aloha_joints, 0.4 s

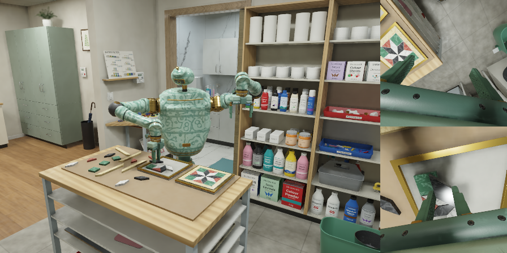R joints 106 48 -113 116 113 -87 41, 428 -217 948, 1 -1 -100, -78 62 -1, 33. L joints 127 48 -95 89 162 -138 96, 481 286 1218, 0 0 -100, 0 100 0, 110. Torso joints 337. Base. Camera 1949 -208 1555, -96 13 -26, 13 99 0
[2.210, 0.830, -1.651, 1.553, 2.831, -2.403, 1.674, 1.00, 1.849, 0.843, -1.971, 2.019, 1.978, -1.516, 0.707, 0.30, 0.337, 0.000, 0.000, 0.000]

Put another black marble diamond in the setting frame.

[2.210, 0.830, -1.650, 1.553, 2.831, -2.403, 1.674, 1.00, 1.841, 0.811, -1.978, 2.035, 1.962, -1.498, 0.799, 0.22, 0.338, 0.000, 0.000, 0.000]
